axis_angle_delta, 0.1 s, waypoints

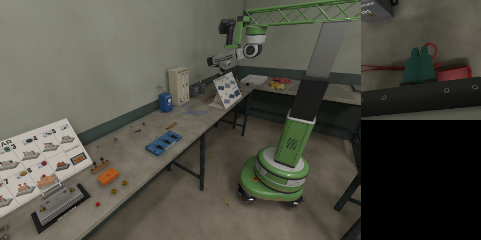R 775 -382 1006, 43 -4 -90, -5 -100 2, 3. Base. Camera -27 1352 1504, 55 -68 -48, -79 -61 -5

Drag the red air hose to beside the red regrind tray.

position: -0.1 -6.4 -7.0; rotation: 0.17 -0.97 0.20 2.5; gripper: 0.0
base: 0.0 0.0 0.0
